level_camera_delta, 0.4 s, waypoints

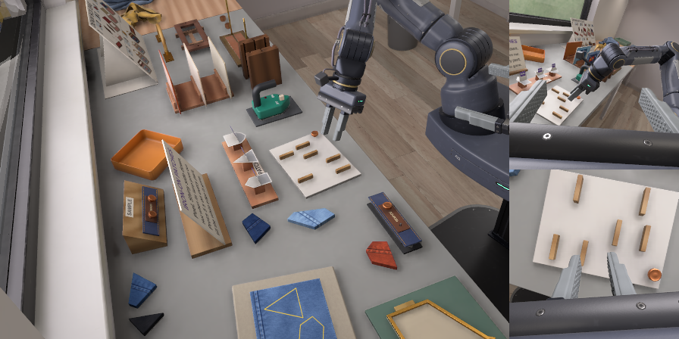R 99 747 948, -31 91 -27, -65 1 76, 30. L 343 508 721, -69 7 72, 69 -24 69, 110. Camera 826, -9 66 74, 99 13 0

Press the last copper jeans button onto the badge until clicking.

R464525587501518500500 L500500500500500500500
